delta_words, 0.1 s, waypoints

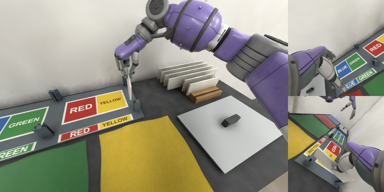R -63 219 371, -9 100 3, -92 -7 -38, 0, tips 18 38 125, 16 53 125, 7 45 63, -10 43 56. L -454 106 109, 0 100 0, 34 0 -94, 96, tips 15 12 123, 21 -106 124, 4 -106 125, -12 -107 122. Base. Head -20 41. Camera 334, 0 66 75, 100 0 0

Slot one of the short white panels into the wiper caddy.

R left 4 up 1 near 3 tipaway 0t504520493i503484493m500500500r500500500 L right 0 B501500500
